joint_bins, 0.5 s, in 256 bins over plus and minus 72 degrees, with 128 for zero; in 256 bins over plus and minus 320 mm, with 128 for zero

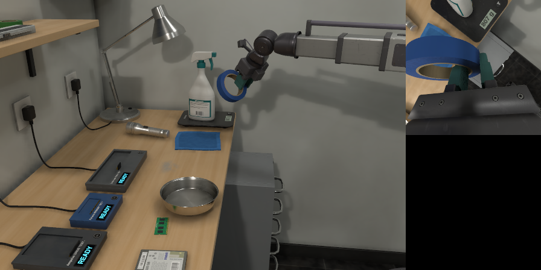R joints 34 100 103 -15 -60 28, 605 -420 198, 29 -47 -83, -85 -53 0, 22. Torso joints 631. Base. Camera 895 901 553, -10 -92 -38, -99 11 0

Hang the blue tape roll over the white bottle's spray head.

142 126 126 158 155 76 45 128 128 128 128
